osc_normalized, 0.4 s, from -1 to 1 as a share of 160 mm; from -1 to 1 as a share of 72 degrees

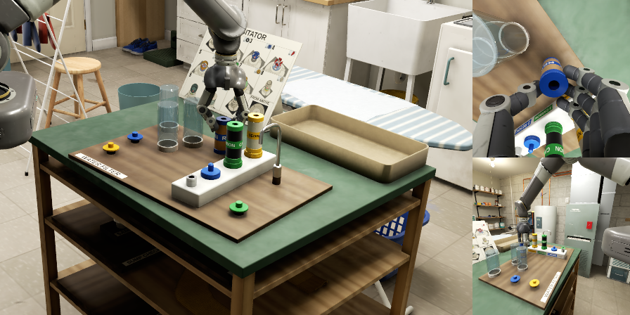R 641 286 103, 0 0 -100, 99 -12 0, 26, tips 0 -23 174, 30 27 178, 0 26 178, -30 21 176. Base. Camera 280 -1326 754, 22 88 -41, 97 -22 5

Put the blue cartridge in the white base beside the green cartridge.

[-0.021, -0.064, 0.324, 0.000, 0.000, -0.003, 0.85, 0.000, -0.022, 0.014, 0.000, 0.006, 0.001, 0.000, 0.000, 0.000, 0.000, 0.006, 0.005, 0.000, 0.000, 0.000]
